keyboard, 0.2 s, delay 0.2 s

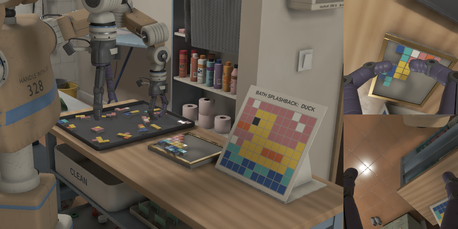R -146 330 1064, 0 100 0, 8 0 100, 126, tips 0 -74 146, 0 74 147. L -41 575 1677, 1 100 0, 44 -1 90, 22, tips 0 19 130, 0 -19 131. Base. Camera 688, 0 32 95, 100 -1 0

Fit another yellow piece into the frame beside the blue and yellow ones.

L> a4 r1 w1 q1
